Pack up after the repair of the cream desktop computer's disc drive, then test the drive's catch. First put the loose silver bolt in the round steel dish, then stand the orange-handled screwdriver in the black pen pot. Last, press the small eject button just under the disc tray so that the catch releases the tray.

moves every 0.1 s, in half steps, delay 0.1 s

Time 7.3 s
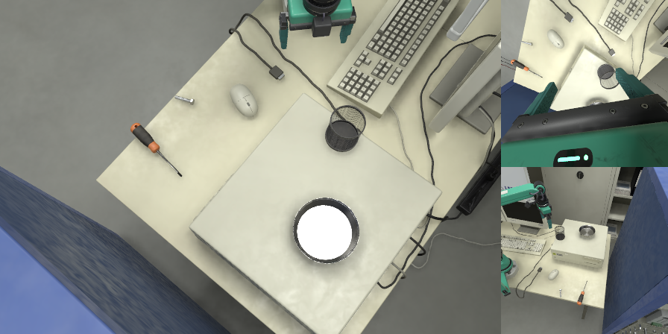C573 R533721385500600500599500510110

hold
R490508502500496500500
R475522505500490500493
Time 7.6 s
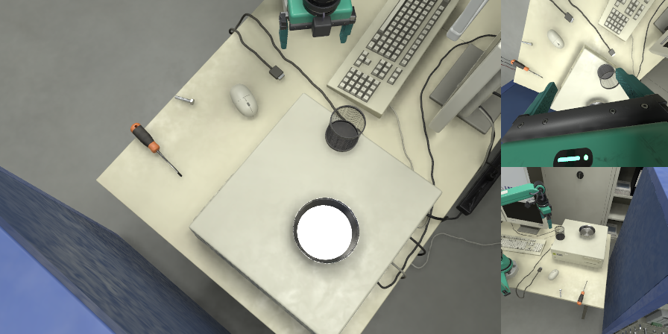C573 R533721385500600500599500510110

R452540508500482500500
R432558511500474500494
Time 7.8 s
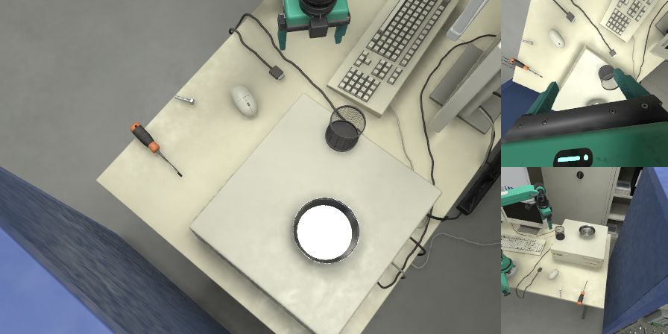C573 R530724386500600500599500513103

R416572514500468500500
R406580517500466500494
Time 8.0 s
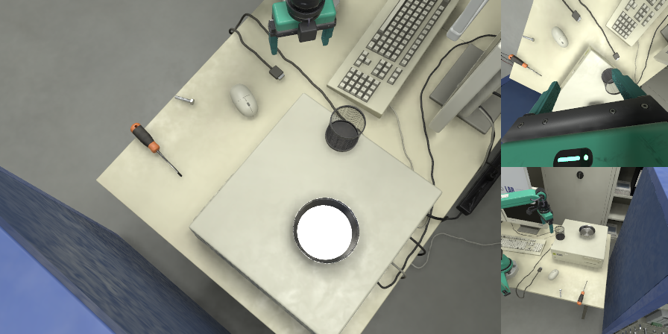C573 R524729386500600500598500521097

R404586517500464500500
R404588517500462500493
